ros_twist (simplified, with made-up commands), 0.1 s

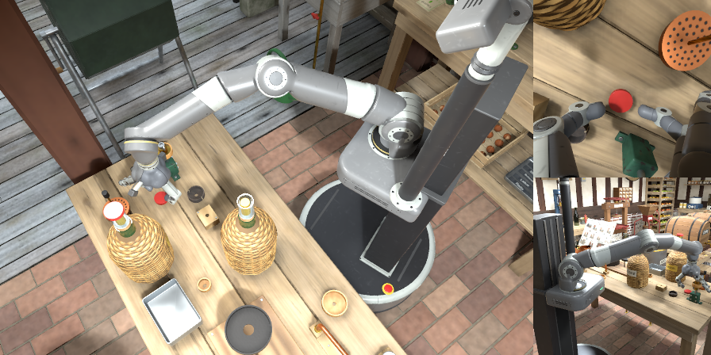R 601 510 36, 1 7 -100, 99 10 2, 50, tips 0 -38 161, 30 123 159, 0 35 163, -30 123 158. Base. Camera -60 836 1249, 29 -41 -86, -82 -57 0

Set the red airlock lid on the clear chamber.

twist: {linear: {x: 0.000, y: 0.000, z: 0.000}, angular: {x: 0.00, y: 0.00, z: 0.00}}
gripper: {position: 0.051}
thumb: {thumb_x: 0.000, thumb_y: 0.000, thumb_z: 0.000}
index: {index_x: 0.000, index_y: 0.000, index_z: 0.000}
middle: {middle_x: 0.000, middle_y: 0.000, middle_z: 0.000}
ring: {ring_x: 0.000, ring_y: 0.000, ring_z: 0.000}
cmd_vel: {linear: {x: 0.000, y: 0.000}, angular: {z: 0.00}}
